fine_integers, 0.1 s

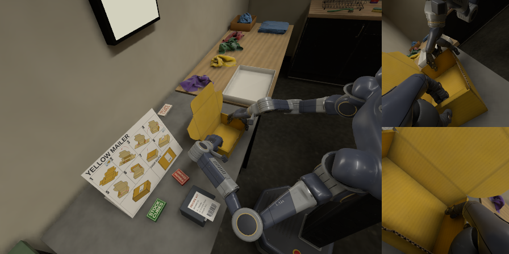R 513 -64 52, 3 -8 -100, 100 3 3, 96, tips 16 -8 123, 24 105 124, 7 106 125, -10 40 66, -21 39 60. L 521 159 66, 3 -25 -97, -10 96 -26, 4, tips 15 -40 120, 22 -59 122, 6 -60 122, -10 -42 56, -22 -42 51. Base. Camera 250 651 834, 46 -52 -72, -80 -59 -8
51309,-6410,5233,21368,21946,-525,9600,1586,-821,12268,2368,10541,12442,680,10638,12494,-1004,4011,6633,-2140,3917,5953,52051,15853,6562,-1629,30946,-4021,415,1515,-4015,11974,2205,-5882,12243,581,-5978,12179,-973,-4177,5619,-2186,-4176,5090,0,0,0

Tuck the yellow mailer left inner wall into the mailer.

51027,-6220,3884,21471,22248,-767,9600,1594,-832,12323,2364,10561,12437,594,10608,12543,-1039,3947,6626,-2076,3862,5964,52053,15790,6123,-1632,30807,-5016,0,1897,-6364,10942,2105,-4682,11843,559,-4664,11694,-1073,-4277,5519,-2159,-4188,5068,0,8,7
